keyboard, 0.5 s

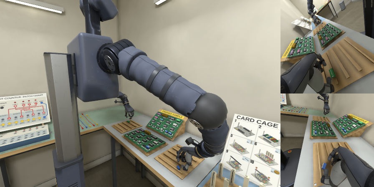R 204 486 579, -42 91 -6, -13 0 99, 17, tips 17 25 107, 17 69 108, 6 44 75, -10 40 66, -21 39 60. L -116 462 1169, 0 100 0, -63 0 78, 24, tips 17 -19 107, 17 -74 107, 7 -43 74, -10 -40 66, -21 -39 60. Base. Camera 506, 0 18 98, 100 0 0

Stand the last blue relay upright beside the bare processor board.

R> a5 f19 x7 thumb 0 4 0 index 0 -4 1
